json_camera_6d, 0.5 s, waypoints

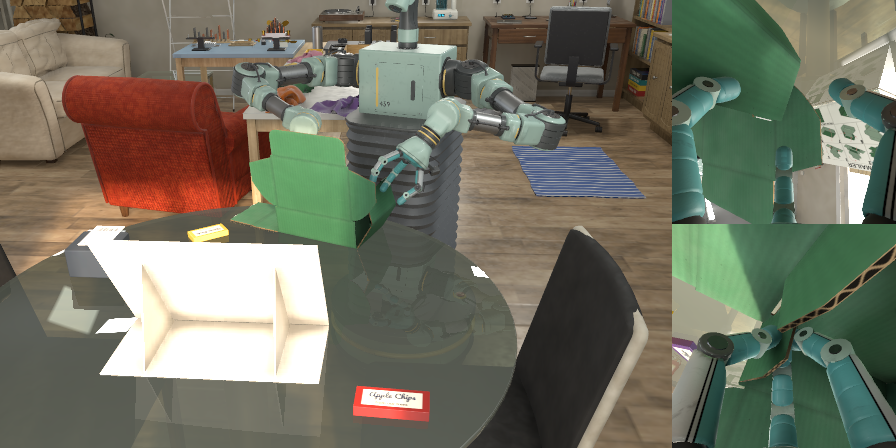R -123 -43 1812, -16 98 6, 89 17 -42, 0, tips 0 -10 145, 2 3 145, -7 2 145. L 130 -91 1644, -62 78 6, 70 60 -39, 84, tips 0 50 146, 44 -24 146, -43 -25 147. Base. Camera 762, -2 -91 -41
{"right": {"position": [-0.123, -0.043, 1.812], "rotation": [0.421, 0.015, 0.907, 0.892, 0.174, -0.417], "gripper": 0.000, "thumb": [0.000, -0.010, 0.145], "index": [0.002, 0.003, 0.145], "middle": [-0.007, 0.002, 0.145]}, "left": {"position": [0.130, -0.091, 1.644], "rotation": [0.340, 0.196, 0.920, 0.704, 0.595, -0.387], "gripper": 0.084, "thumb": [0.000, 0.050, 0.146], "index": [0.044, -0.024, 0.146], "middle": [-0.043, -0.025, 0.147]}, "base": [0.000, 0.000, 0.000]}

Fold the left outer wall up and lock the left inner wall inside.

{"right": {"position": [-0.123, -0.043, 1.812], "rotation": [0.420, 0.016, 0.907, 0.893, 0.172, -0.416], "gripper": 0.032, "thumb": [0.000, 0.014, 0.129], "index": [-0.027, -0.016, 0.116], "middle": [0.024, -0.014, 0.118]}, "left": {"position": [0.105, -0.097, 1.657], "rotation": [0.273, 0.195, 0.942, 0.725, 0.602, -0.335], "gripper": 0.085, "thumb": [0.000, 0.050, 0.146], "index": [0.044, -0.026, 0.146], "middle": [-0.043, -0.026, 0.147]}, "base": [0.000, 0.000, 0.000]}
